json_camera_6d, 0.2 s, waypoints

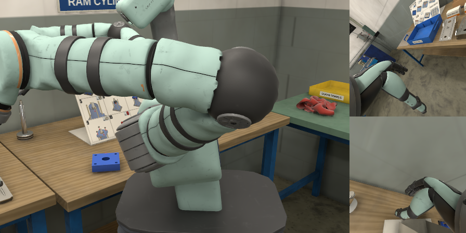R -508 -145 1456, 1 94 34, -17 -33 93, 46, tips 13 10 105, 18 69 105, 3 70 105. L -305 98 520, -1 94 33, 96 -8 27, 81, tips 13 10 103, 18 -89 104, 3 -90 105. Base. Camera 576, 1 -94 -33
{"right": {"position": [-0.508, -0.145, 1.456], "rotation": [-0.986, 0.064, -0.155, -0.168, -0.329, 0.929], "gripper": 0.046, "thumb": [0.013, 0.010, 0.105], "index": [0.018, 0.069, 0.105], "middle": [0.003, 0.070, 0.105]}, "left": {"position": [-0.305, 0.098, 0.520], "rotation": [-0.284, -0.318, 0.905, 0.959, -0.081, 0.273], "gripper": 0.081, "thumb": [0.013, 0.010, 0.103], "index": [0.018, -0.089, 0.104], "middle": [0.003, -0.090, 0.105]}, "base": [0.000, 0.000, 0.000]}

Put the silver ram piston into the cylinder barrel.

{"right": {"position": [-0.552, -0.117, 1.435], "rotation": [-0.936, 0.116, -0.333, -0.353, -0.310, 0.883], "gripper": 0.048, "thumb": [0.013, 0.009, 0.105], "index": [0.018, 0.070, 0.105], "middle": [0.003, 0.070, 0.105]}, "left": {"position": [-0.306, 0.098, 0.520], "rotation": [-0.284, -0.318, 0.905, 0.959, -0.082, 0.272], "gripper": 0.081, "thumb": [0.013, 0.010, 0.103], "index": [0.018, -0.089, 0.104], "middle": [0.003, -0.090, 0.105]}, "base": [0.000, 0.000, 0.000]}
